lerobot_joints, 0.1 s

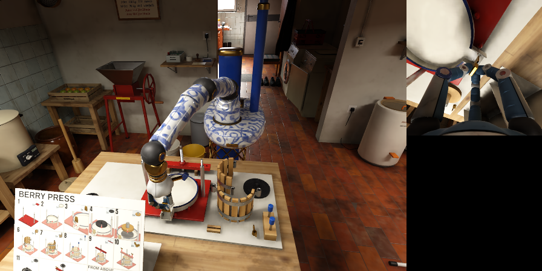R joints 12 65 -14 50 11 71 -21, 636 -194 900, -10 -2 -99, 99 -2 -10, 4, tips 0 -12 146, 6 7 144, -6 7 144. Torso joints 581. Base. Camera 1187 55 1545, -84 -14 -52, -15 99 -3
{"j1.pos": 11.9, "j2.pos": 65.5, "j3.pos": -14.0, "j4.pos": 49.7, "j5.pos": 10.7, "j6.pos": 71.0, "j7.pos": -21.2, "grip.pos": 3, "thumb_x.pos": 0.0, "thumb_y.pos": -11.6, "thumb_z.pos": 146.3, "index_x.pos": 5.6, "index_y.pos": 7.0, "index_z.pos": 143.7, "middle_x.pos": -5.7, "middle_y.pos": 6.9, "middle_z.pos": 143.6, "t1.pos": 580.7, "forward.pos": 0.0, "left.pos": 0.0, "turn_left.pos": 0.0}

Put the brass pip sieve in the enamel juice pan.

{"j1.pos": 12.0, "j2.pos": 66.2, "j3.pos": -13.9, "j4.pos": 49.3, "j5.pos": 10.7, "j6.pos": 70.6, "j7.pos": -21.2, "grip.pos": 0, "thumb_x.pos": 0.0, "thumb_y.pos": 3.5, "thumb_z.pos": 138.3, "index_x.pos": -5.5, "index_y.pos": -3.2, "index_z.pos": 134.7, "middle_x.pos": 5.4, "middle_y.pos": -3.2, "middle_z.pos": 135.4, "t1.pos": 580.7, "forward.pos": 0.1, "left.pos": 0.0, "turn_left.pos": 0.0}
